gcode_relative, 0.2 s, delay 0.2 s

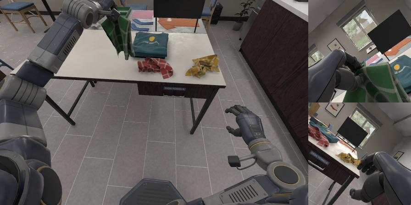R 398 -272 920, 64 6 -76, 76 8 64, 52, tips 15 13 124, 21 80 125, 4 81 125, -13 81 122, -28 83 110. L 774 249 1142, 64 -6 -77, -76 6 -64, 0, tips 16 -46 121, 21 -60 125, 4 -59 124, -13 -55 122, -27 -57 109. Base. Head 5 52. Camera 108 8 1374, 61 5 -79, 9 -100 0

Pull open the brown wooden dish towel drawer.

T1 G91 G1 X0.2 Y-0.7 Z-16.8
